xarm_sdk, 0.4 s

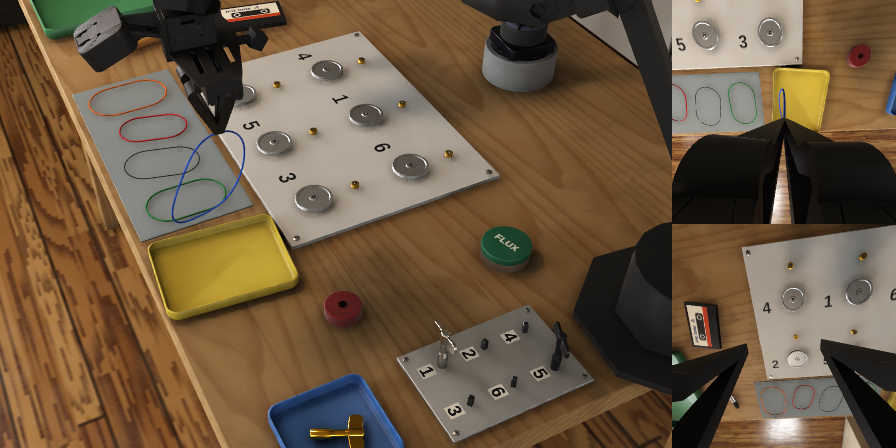R 296 -99 148, 1 -3 -100, -7 100 -3, 66. L 472 201 166, 0 0 -100, -1 100 0, 0. Camera 591 932 708, -23 -69 -68, -94 33 -2
right.set_servo_cartesian([295.7, -98.6, 147.6, -178.1, 0.6, -176.1])
right.set_gripper_position(850)
left.set_servo_cartesian([472.1, 200.9, 165.5, -179.9, 0.0, -179.2])
left.set_gripper_position(0)

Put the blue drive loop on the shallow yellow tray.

right.set_servo_cartesian([295.6, -98.6, 147.6, -178.1, 0.7, -176.0])
left.set_servo_cartesian([497.9, 205.2, 164.9, -179.8, 0.0, -179.5])
